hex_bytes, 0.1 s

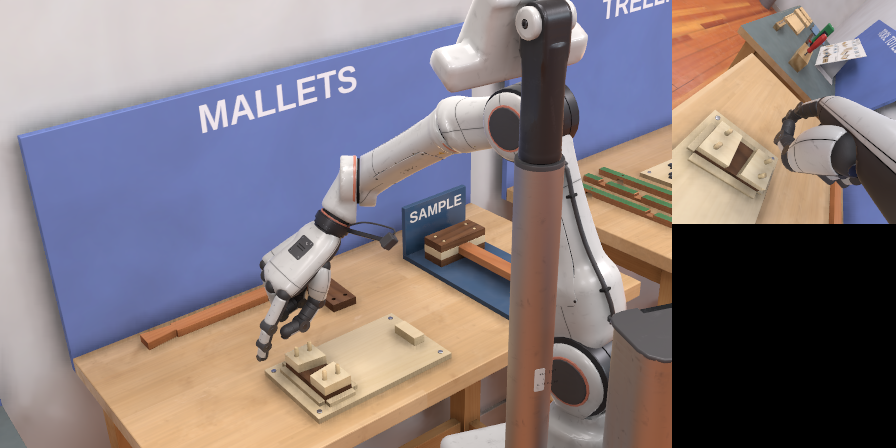R -118 873 1322, -8 99 14, -82 1 -57, 0, tips 47 111 134, 41 156 172, 8 57 91, -14 53 83, -31 53 78. Base. Camera 973, -3 45 89, 100 6 0

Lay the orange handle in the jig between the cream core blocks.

75D8018358228138BEFFF800800800800800800800800800800800800800800800800800800
